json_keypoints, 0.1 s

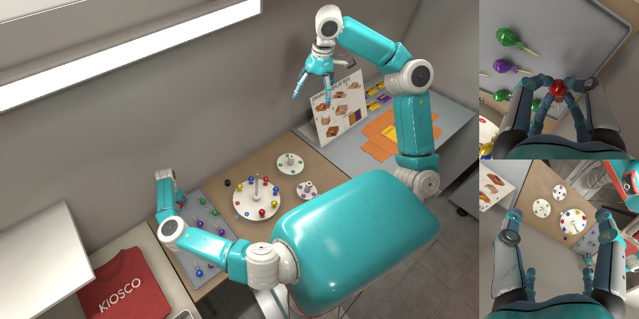R 402 -116 617, 0 0 -100, 0 100 0, 126, tips 0 -73 123, 72 0 123, 0 72 123, -72 0 123. L 541 425 71, -9 -2 -100, 16 99 -3, 24, tips 0 18 123, 20 0 123, 0 -19 124, -17 0 123. Base. Camera -134 410 1163, 56 -26 -79, -45 -89 -3
{"right": {"points": [402.9, -115.7, 737.4, 402.4, -188.7, 617.4, 402.3, -42.6, 617.4], "thumb": [0.0, -72.6, 123.2], "index": [72.4, 0.0, 123.3], "middle": [0.0, 72.4, 123.3], "ring": [-72.4, 0.0, 123.3]}, "left": {"points": [551.1, 426.9, 190.1, 544.3, 446.3, 69.8, 537.5, 403.1, 71.2], "thumb": [0.0, 18.3, 123.3], "index": [19.9, 0.0, 123.0], "middle": [0.0, -18.9, 123.6], "ring": [-17.5, 0.0, 122.9]}, "base": [0.0, 0.0, 0.000]}

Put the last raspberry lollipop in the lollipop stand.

{"right": {"points": [402.6, -115.6, 737.5, 402.2, -188.6, 617.5, 402.1, -42.5, 617.5]}, "left": {"points": [540.7, 412.0, 200.2, 516.1, 413.1, 81.9, 518.6, 384.5, 84.6], "thumb": [0.0, 7.4, 118.1], "index": [5.0, 0.0, 116.0], "middle": [0.0, -1.8, 115.8], "ring": [-3.7, 0.0, 116.5]}, "base": [0.1, 0.0, 0.000]}
